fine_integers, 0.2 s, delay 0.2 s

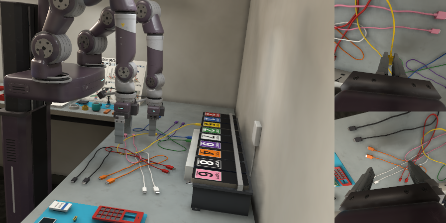R 317 -189 135, 0 0 -100, 0 100 0, 94. L 375 71 66, 1 0 -100, -17 99 0, 15. Base. Camera 585 -1233 523, -11 96 -26, 99 14 8
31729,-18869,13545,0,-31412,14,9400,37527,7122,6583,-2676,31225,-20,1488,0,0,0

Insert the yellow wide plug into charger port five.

31836,-18890,13499,1,-31411,22,9400,47230,2836,6643,-453,31322,-178,0,1,1,0
